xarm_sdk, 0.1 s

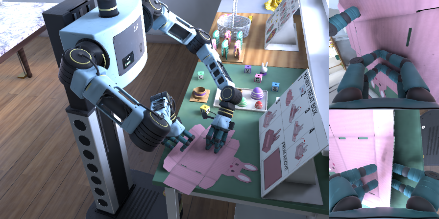R 293 -18 748, 36 -7 -93, -91 18 -37, 24, tips 19 -20 109, 19 20 109, -19 20 109, -19 -20 109. L 406 28 749, -13 -68 -72, 15 71 -69, 0, tips 19 -3 127, 19 -11 132, -19 -10 132, -19 -3 126. Base. Camera 647 -873 1648, -35 72 -60, 92 39 -7
right.set_servo_cartesian([292.6, -18.2, 747.6, -158.3, -0.1, -101.1])
right.set_gripper_position(179)
right.move_thumb(18.6, -19.8, 109.0)
right.move_index(18.6, 20.0, 109.4)
right.move_middle(-18.6, 19.8, 109.2)
right.move_ring(-18.6, -19.7, 108.7)
left.set_servo_cartesian([406.5, 28.3, 749.0, -136.4, 0.7, 168.8])
left.set_gripper_position(0)
left.move_thumb(18.7, -3.2, 126.8)
left.move_index(18.6, -11.2, 131.8)
left.move_middle(-18.6, -10.0, 132.3)
left.move_ring(-18.6, -2.7, 126.4)
base.move(0.0, 0.0, 0.0)

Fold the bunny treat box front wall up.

right.set_servo_cartesian([303.7, -19.9, 762.0, -158.3, -0.2, -101.1])
right.set_gripper_position(178)
right.move_thumb(18.6, -19.2, 109.1)
right.move_middle(-18.6, 20.0, 109.4)
right.move_ring(-18.6, -19.9, 108.8)
left.set_servo_cartesian([404.2, 26.0, 740.7, -135.2, 0.6, 168.7])
left.set_gripper_position(2)
left.move_thumb(18.8, -18.6, 116.7)
left.move_index(18.6, 27.4, 105.4)
left.move_middle(-18.6, 29.0, 104.3)
left.move_ring(-18.6, -27.1, 107.5)
